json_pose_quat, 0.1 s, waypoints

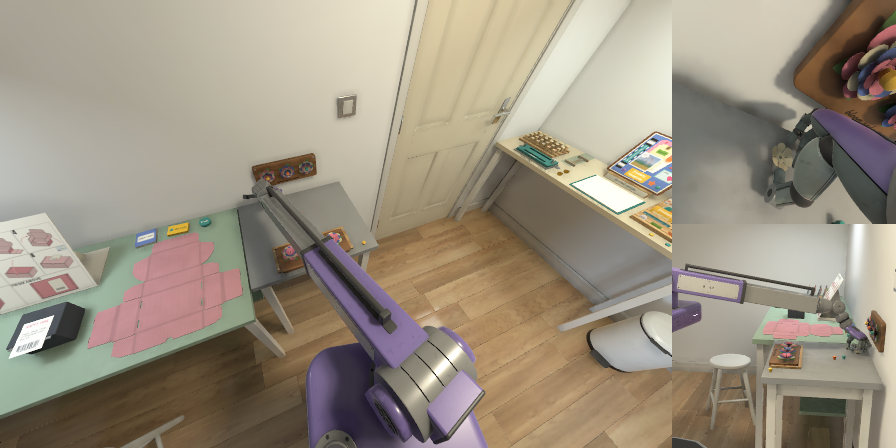R 864 350 6, 0 0 -100, 99 -12 0, 21, tips 16 20 105, 17 76 105, 7 36 86, -8 31 78, -18 32 70. Base. Camera 32 161 816, 63 -10 -77, -15 -99 0
{"arm": {"position": [0.864, 0.350, 0.006], "rotation": [0.001, 0.749, 0.663, -0.002], "gripper": 0.021, "thumb": [0.016, 0.020, 0.105], "index": [0.017, 0.076, 0.105], "middle": [0.007, 0.036, 0.086], "ring": [-0.008, 0.031, 0.078], "little": [-0.018, 0.032, 0.070]}, "base": [0.000, 0.000, 0.000]}

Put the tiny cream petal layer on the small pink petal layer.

{"arm": {"position": [0.864, 0.350, -0.004], "rotation": [-0.001, 0.752, 0.659, -0.001], "gripper": 0.012, "thumb": [0.017, 0.026, 0.104], "index": [0.018, 0.069, 0.105], "middle": [0.007, 0.037, 0.086], "ring": [-0.008, 0.031, 0.077], "little": [-0.018, 0.033, 0.071]}, "base": [0.000, -0.001, 0.000]}
